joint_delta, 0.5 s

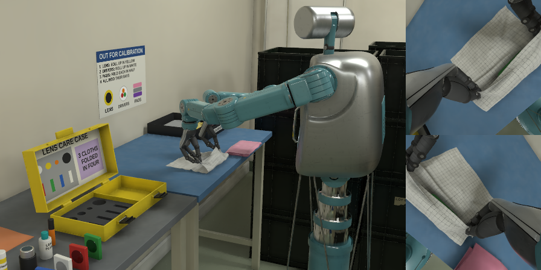R joints 65 6 -51 55 44 -95 31, 535 -92 866, -59 -4 -81, 81 5 -59, 0, tips 15 40 125, 21 50 126, 3 47 125. L joints 74 12 -74 56 65 -85 37, 536 104 865, -59 4 -81, -81 6 59, 0, tips 15 -42 125, 22 -50 125, 3 -46 125. Torso joints 324. Base. Camera -197 1781 1462, 38 -89 -26, -92 -39 1

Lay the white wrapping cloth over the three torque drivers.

R485505494518483524510501t504532485i497478490m502491495 L490501495508482523510500t503472487i496520490m502508495 B500500500
